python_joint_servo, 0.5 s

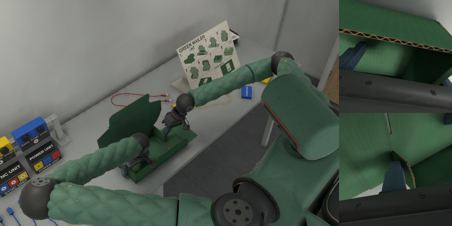R joints 72 49 -92 117 68 -51 73, 688 -89 41, 22 45 -87, -2 89 45, 0. L joints 93 40 -120 120 63 -65 86, 660 134 18, 23 3 -97, 4 100 4, 109. Torso joints 685. Base. Camera -109 674 1296, 50 -50 -71, -71 -70 0
right.servo_j([1.254, 0.864, -1.614, 2.049, 1.180, -0.898, 1.273])
right.gripper.move(0.000)
left.servo_j([1.631, 0.704, -2.087, 2.093, 1.096, -1.141, 1.495])
left.gripper.move(0.109)
torso.move(0.685)
base.move(0.000, 0.000, 0.000)

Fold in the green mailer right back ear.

right.servo_j([1.315, 0.698, -1.659, 2.038, 0.995, -1.149, 1.479])
left.servo_j([1.626, 0.685, -2.099, 2.083, 1.084, -1.163, 1.507])
left.gripper.move(0.110)
